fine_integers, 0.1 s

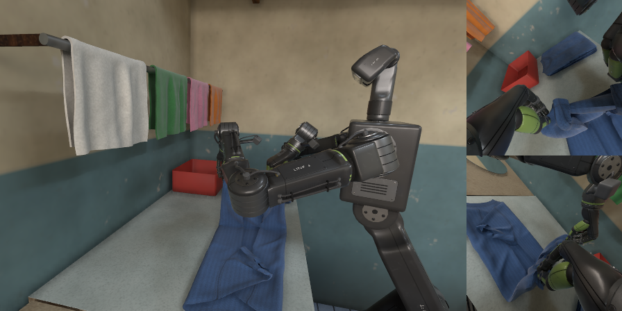R 319 46 207, 0 -1 -100, 82 57 -1, 0, tips 15 41 123, 22 50 125, 8 50 126, -13 47 122, -27 49 110. L 495 82 207, -1 0 -100, -47 88 1, 0, tips 13 -40 124, 16 -56 125, 1 -53 126, -13 -48 122, -28 -49 110. Base. Camera 103 864 487, 43 -88 -21, -89 -45 4
31860,4590,20663,14551,27830,-128,0,1544,4087,12339,2177,4962,12545,778,4959,12615,-1275,4701,12183,-2715,4938,10965,49467,8225,20666,7639,-30357,-99,0,1311,-3976,12448,1628,-5615,12502,87,-5257,12599,-1278,-4754,12176,-2765,-4884,10955,0,0,0

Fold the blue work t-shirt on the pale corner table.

31697,5335,20695,14529,27786,-208,0,2017,7378,10566,1866,2826,11464,537,3838,11998,-1275,4696,12183,-2705,4935,10965,49329,8952,20668,7652,-30348,17,0,1962,-7637,10409,1988,-3621,11639,457,-3972,11941,-1251,-4715,12199,-2755,-4881,10955,-647,4422,877
